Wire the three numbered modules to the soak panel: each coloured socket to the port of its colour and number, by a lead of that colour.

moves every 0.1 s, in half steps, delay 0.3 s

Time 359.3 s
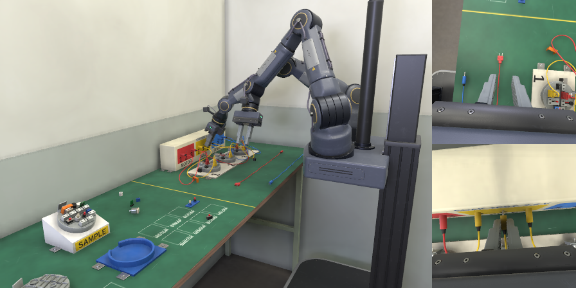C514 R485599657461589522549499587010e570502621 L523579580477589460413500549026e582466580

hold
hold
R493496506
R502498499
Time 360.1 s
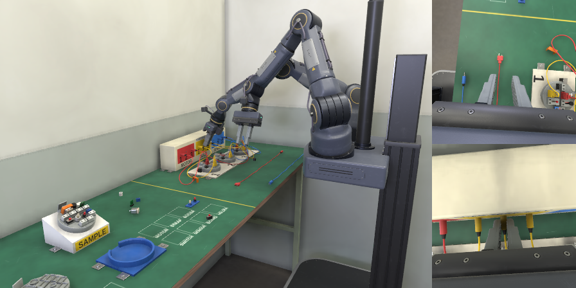C514 R484599657461589522549500587010e569504623 L523579580478589460413500549026e581467580

R504496499500500500512
hold
hold
hold
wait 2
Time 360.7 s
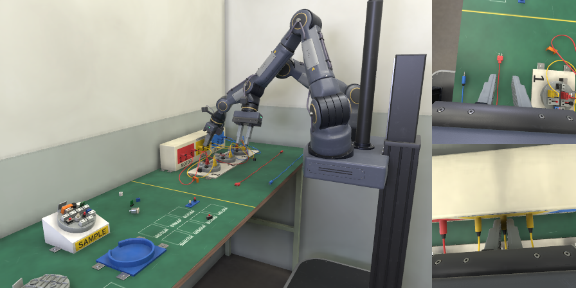C514 R484599657460589522548500587010e569503622 L523579580478589460413500549026e582466580

R502498499 L502502501
R505488497 L506512507
R511474493 L510524514
R520454490 L513542517
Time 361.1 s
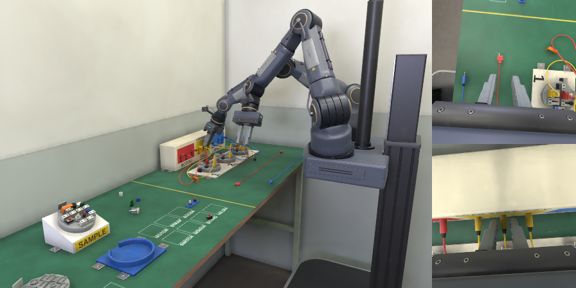C514 R484598657460589522549500587022e569503622 L523579580478589460413500549026e582466580

R526442489 L513556517
R519460493 L507538511e472520520
R508484498 L503514505e463500487
Le463490471
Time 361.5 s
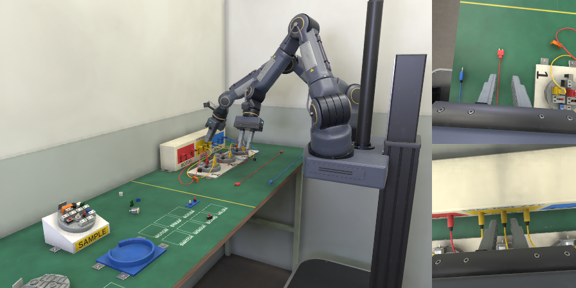C514 R487591656460589522548500587022e572498621 L525586583477589460413500549026e581470585

Le465492470
hold
Re500498516
Re502494529
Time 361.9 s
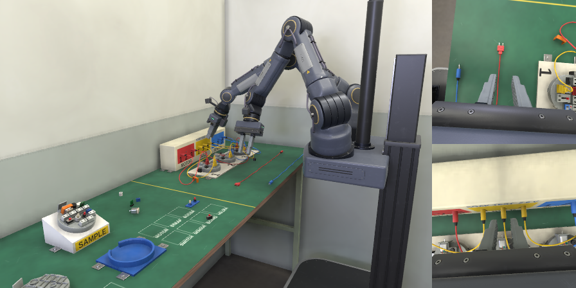C514 R488588655460589522549500587022e574494620 L525590584478589460413500549026e575471585

R502498499500500500512e501494533 L502498499
R521490501502494493500e511482526 L502516499
R551474503504484484500 L502544499
R580474512509474471500 L502552499
